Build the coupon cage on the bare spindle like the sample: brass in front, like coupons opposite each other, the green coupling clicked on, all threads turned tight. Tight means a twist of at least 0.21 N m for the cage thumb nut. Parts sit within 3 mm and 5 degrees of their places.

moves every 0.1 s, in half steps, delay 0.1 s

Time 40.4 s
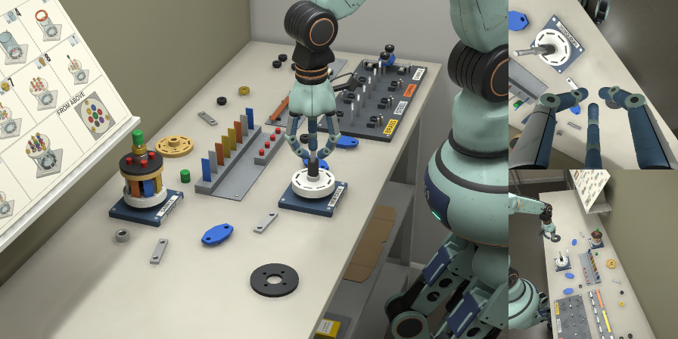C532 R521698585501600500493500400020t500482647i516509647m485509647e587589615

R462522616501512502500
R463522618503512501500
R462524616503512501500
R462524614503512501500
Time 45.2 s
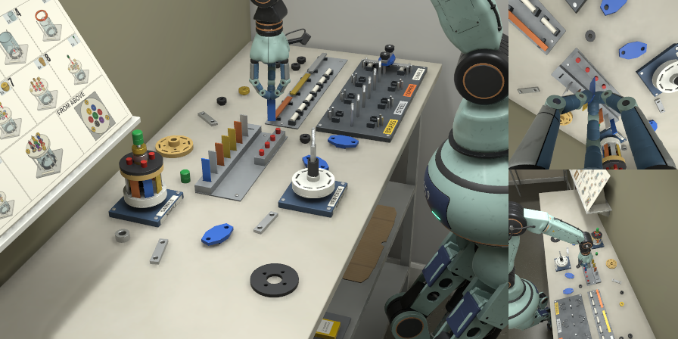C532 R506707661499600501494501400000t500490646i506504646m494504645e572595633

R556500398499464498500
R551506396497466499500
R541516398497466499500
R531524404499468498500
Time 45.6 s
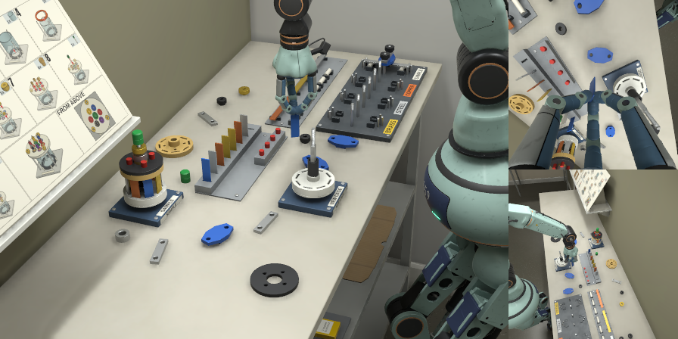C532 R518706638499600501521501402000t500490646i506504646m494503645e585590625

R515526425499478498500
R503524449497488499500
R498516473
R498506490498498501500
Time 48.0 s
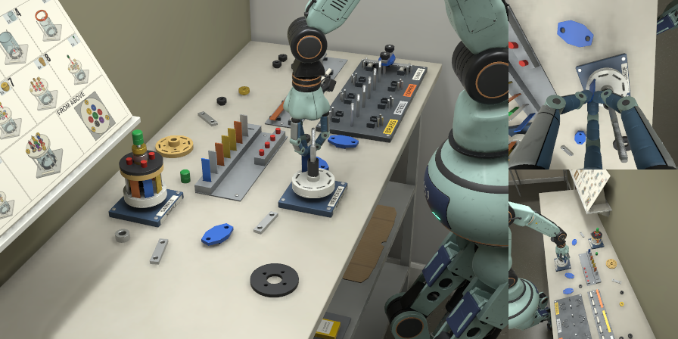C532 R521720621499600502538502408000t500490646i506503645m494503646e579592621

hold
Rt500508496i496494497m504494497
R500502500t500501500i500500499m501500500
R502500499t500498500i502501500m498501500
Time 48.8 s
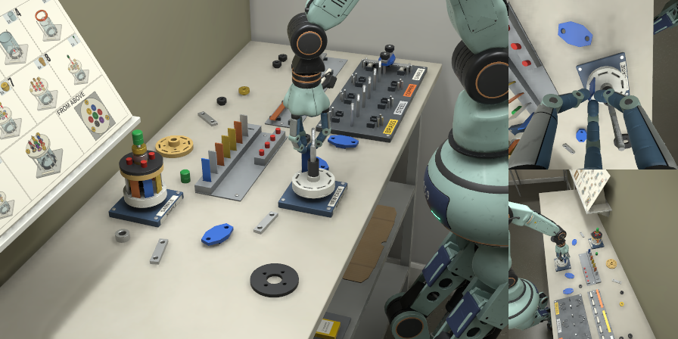C532 R521716621499600502536502407008t500485647i509505646m490505646e581591621

R468440565500530500500m495503500
R452462590498534501500t500496500
R444486602498536501500i503502501m497502501
R440504608499536498500
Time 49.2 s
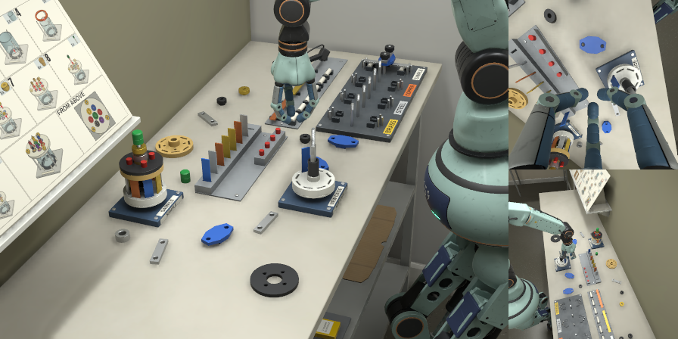C532 R514706636499600501514501401017t500482646i514508646m486508646e584590624

R439514606499536498500
R438524604500538500500
R439532600500536500500
R436540594501534502500
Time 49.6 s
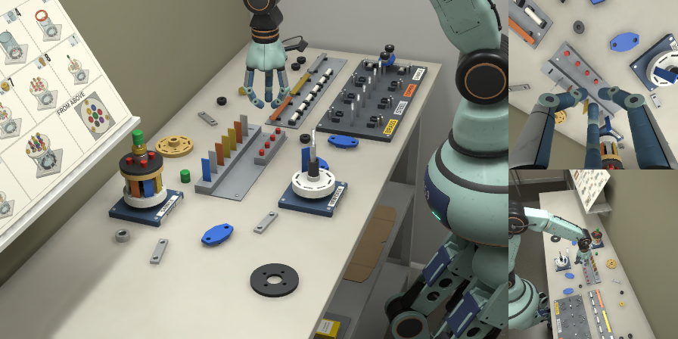C532 R500709659500600500486500401019t500482647i515509647m485508647e569597632

R438544581503532501500
R449542557503528501500
R464536534501520502500
R481522516501510502500
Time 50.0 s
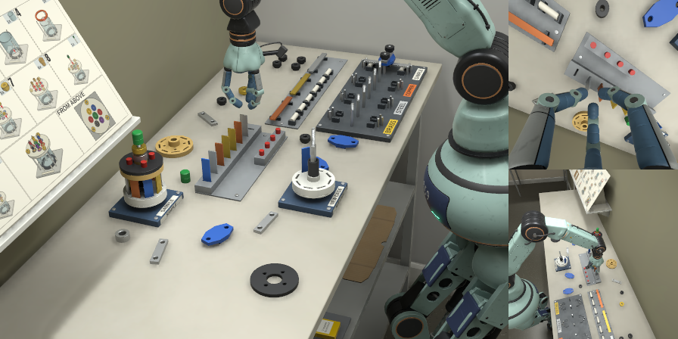C532 R489718674500600500464500407019t500482647i515509647m485508647e556608642

hold
hold
hold
R499500498
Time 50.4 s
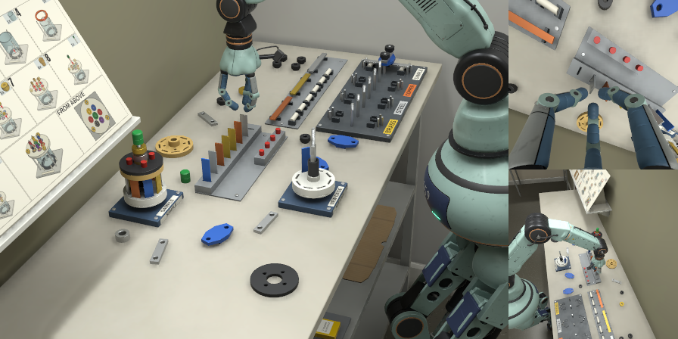C532 R487720676500600500462500408019t500482647i515509647m485508647e553611644

hold
R499500498
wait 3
R500516500
R500530500
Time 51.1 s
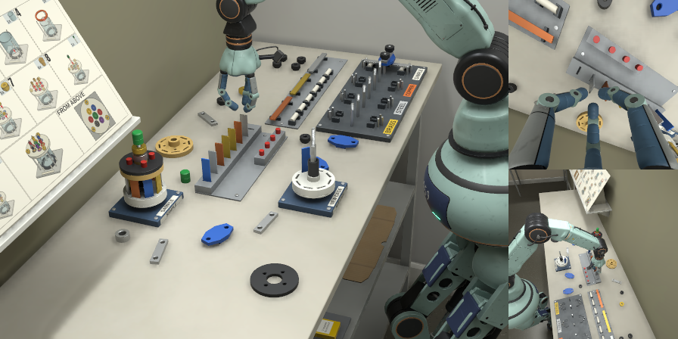C532 R487720675500600500462500407019t500482647i515509647m485508647e553610644

R500534500
R498528501t500505500i496498500m505497500
R500518500
R500508500t500505500i495497500m505497500
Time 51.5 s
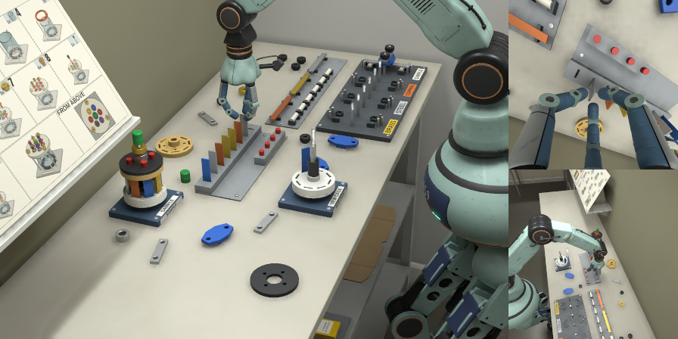C532 R487726675500600500462500407017t500483647i514508647m486508647e551613645

Rt500505500i495497500m505497500
Rt500505500i495497500m505497500
Rt500501500i495497500m505497500
Ri494496499m501500499
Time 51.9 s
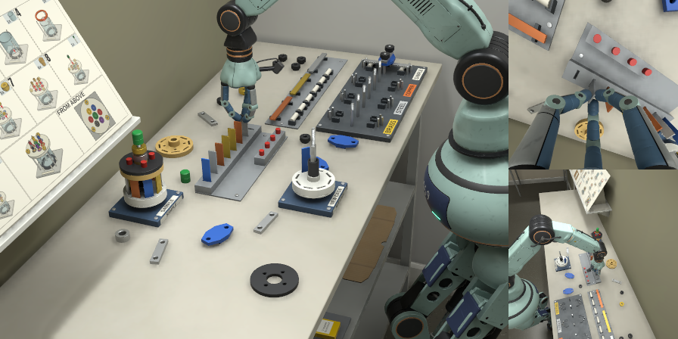C532 R487727675500600500462500407005t500489647i509506647m491505648e550614645

Rt500506497i494496496m507496496
Rt500512494i490493492m513492491
Rt500516492i486491489m517490488
hold
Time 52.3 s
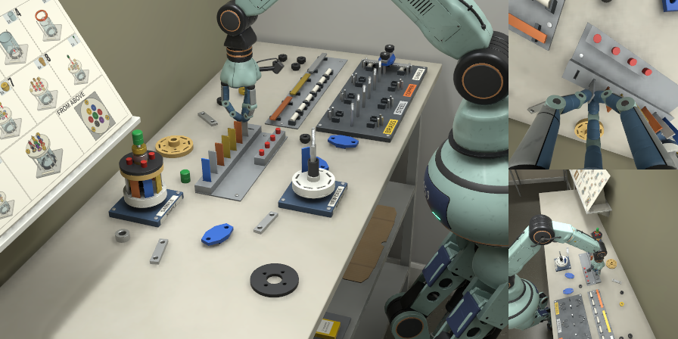C532 R487727675500600500462500407001t500489647i506504647m494504647e550614645

hold
Rt500513493i485491489
hold
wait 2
R501476502
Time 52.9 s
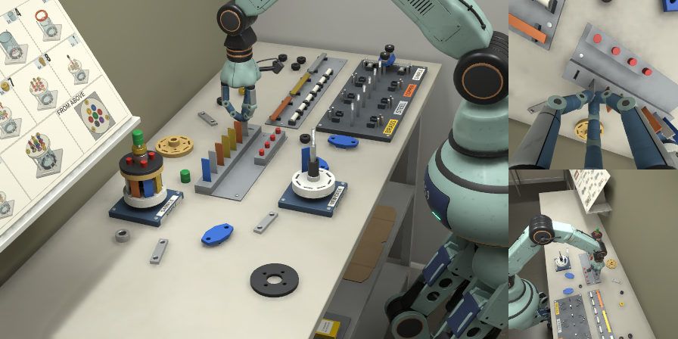C532 R487727675500600500462500407000t500491646i506504646m495504646e550614645

R502450499
R510428487500506500500
R519420473500514500500
R539424452500520500500
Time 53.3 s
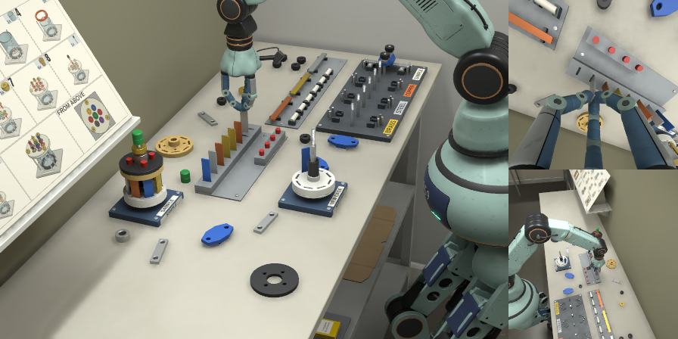C532 R488718675500600500461500408000t500491646i506504646m495504646e554609643

R557436432499524498500
R563448421499526498500
R565454416499528498500
R567462415499528498500
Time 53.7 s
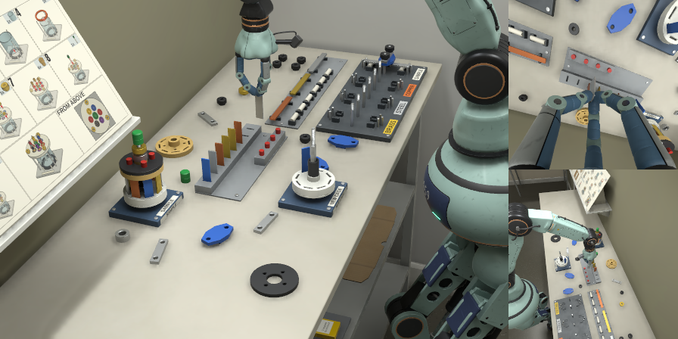C532 R498703661499600500445500416000t500491646i506504646m495504646e569597634

R569466414499526498500
R570472412499526498500
R570476410497528499500
R570482410497528499500
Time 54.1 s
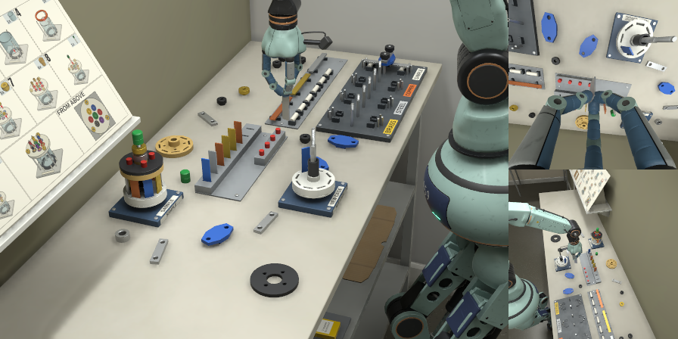C532 R513696642500600501430500429000t500491646i506504646m495504646e586589625

R570492410499526498500
R566510411499526498500
R555528422497526499500
R530556451497524499500
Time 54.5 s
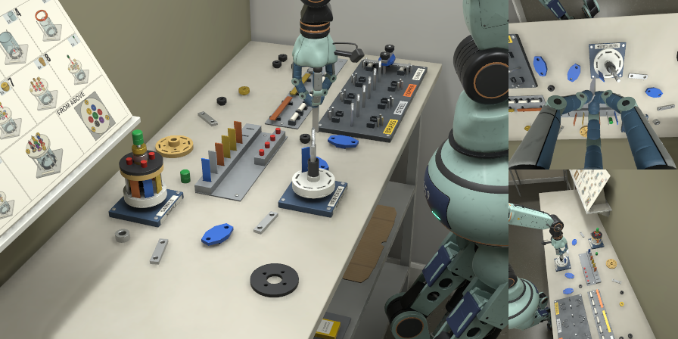C532 R528694623500600501417500445000t500491646i506504646m495504646e602586622

R509578479497522499500
R500576494499518498500
R500556500500514500500
R502530499
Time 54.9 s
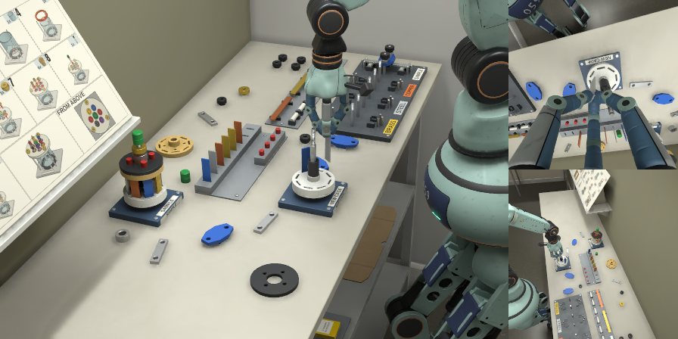C532 R532708616500600501409501459000t500491646i506504646m495504646e595587622

R502510499
hold
hold
R500502500
R500506500502500499500
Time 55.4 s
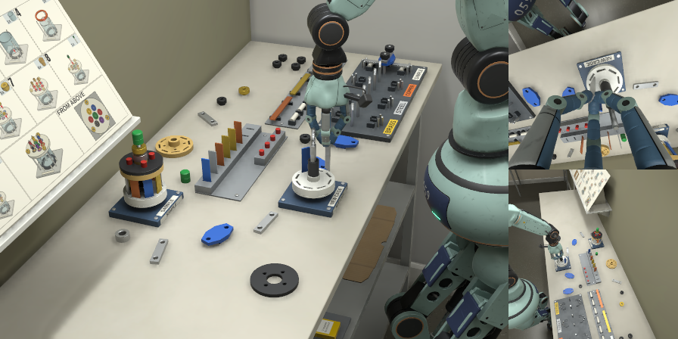C532 R532712616500600500408500462000t500491646i506504646m495504646e592588621

R501508502504500499500
R502510499
R502510499
R500510500
